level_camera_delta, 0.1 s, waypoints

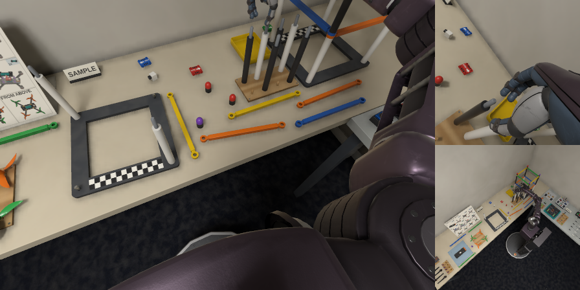R 111 320 560, 0 100 0, -66 0 75, 33, tips 13 16 105, 20 62 106, 5 63 105, -8 33 55, -18 32 50. Base. Head -23 60. Camera 1326, 0 87 49, 100 0 0

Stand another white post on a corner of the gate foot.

R523507527500505500500t500499500i500500500m500500500r500500499l500500500 B500500500
